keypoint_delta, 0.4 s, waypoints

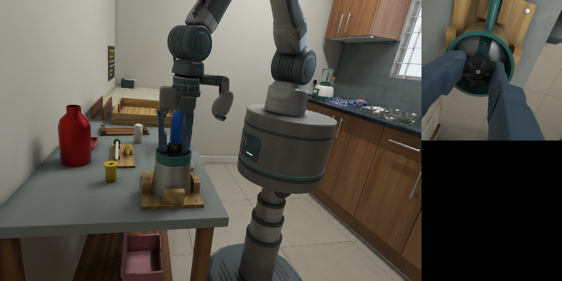R -50 221 598, 0 100 0, 98 0 22, 34. Base. Camera 1171, 4 31 95, 99 -12 0

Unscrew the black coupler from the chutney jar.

R490500510535501475466500532 B500499500
